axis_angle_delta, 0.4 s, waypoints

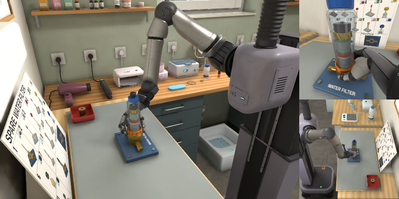R 464 -129 74, 9 75 -66, 99 -12 1, 51, tips 12 6 105, 20 70 105, 4 71 105, -8 34 49. Base. Camera 653 501 533, -33 -83 -45, -93 37 -1

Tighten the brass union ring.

position: -0.3 0.1 0.0; rotation: -0.01 0.02 -1.00 46.0; gripper: 3.6; thumb: 0.3 2.4 -0.3; index: 0.0 -0.8 -0.1; middle: 0.0 -0.9 -0.2; ring: 0.0 0.1 -0.2
base: 0.0 0.0 0.0
